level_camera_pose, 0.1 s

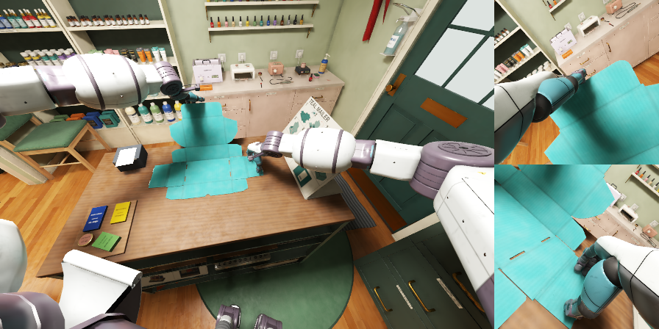R 40 638 569, 0 100 0, -38 0 92, 65, tips 22 16 153, 30 101 154, 6 101 154. L -279 456 737, 1 100 1, 15 1 -99, 0, tips 84 -117 98, 33 -100 130, 6 -105 138. Base. Head 14 49. Camera 661, 0 75 66, 100 0 0
R510660392500600500462500592065t500500500i500500500m500500500 L430614434501600501515501401000t500500500i500500500m500500500 B500500500 E500500

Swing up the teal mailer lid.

R510664392500600500462500592049t500505500i500497500m500503501 L432607422501600497515497401000t500499499i500501500 E499499
